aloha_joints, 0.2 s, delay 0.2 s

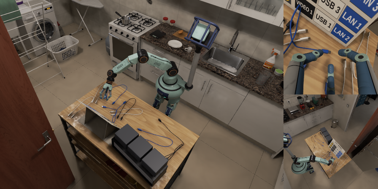R joints 40 48 77 66 42 -6, 616 -340 95, 66 19 -73, 19 -98 -8, 46, tips 0 -31 147, 27 15 146, -27 16 146. Torso joints 291. Base. Camera 1491 717 1574, -57 -40 -72, -62 78 6
[0.689, 0.831, 1.350, 1.158, 0.735, -0.113, 0.32, 0.000, -0.031, 0.147, 0.027, 0.015, 0.146, -0.027, 0.016, 0.146, 0.291, 0.000, 0.000, 0.000]

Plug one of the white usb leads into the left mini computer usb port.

[0.769, 0.968, 1.144, 1.043, 0.757, -0.066, 0.33, 0.000, -0.031, 0.146, 0.027, 0.015, 0.146, -0.027, 0.016, 0.147, 0.291, 0.000, 0.000, 0.000]
